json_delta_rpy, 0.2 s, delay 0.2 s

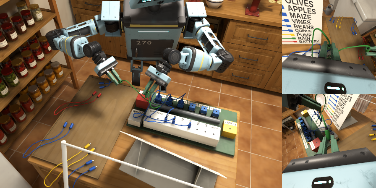R 488 -185 227, 58 63 -52, 74 -68 0, 13. L 584 -43 242, 55 -54 -64, -66 -75 6, 13. Base. Camera 1310 -75 1023, -68 0 -73, 0 100 1

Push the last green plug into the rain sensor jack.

{"right": {"grip": 0.00}, "left": {"position": {"x": 11.5, "y": 16.1, "z": -18.1}, "rotation": {"roll": 0.0, "pitch": -0.6, "yaw": 0.1}, "grip": 0.00}}
